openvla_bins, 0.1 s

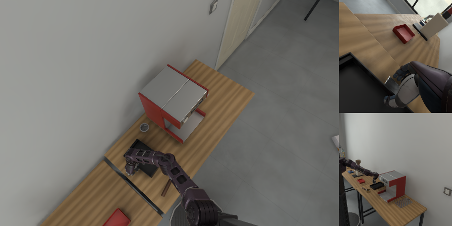R -227 373 1261, 19 23 96, -50 86 -10, 48, tips 13 9 104, 18 69 105, 3 70 105, -10 70 102, -23 72 91. Base. Camera 2134, -6 -43 -90

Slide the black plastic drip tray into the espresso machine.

128 128 128 128 128 128 140 128 133 128 128 123 128 128 123 128 128 123 128 128 123 128 128 128 128
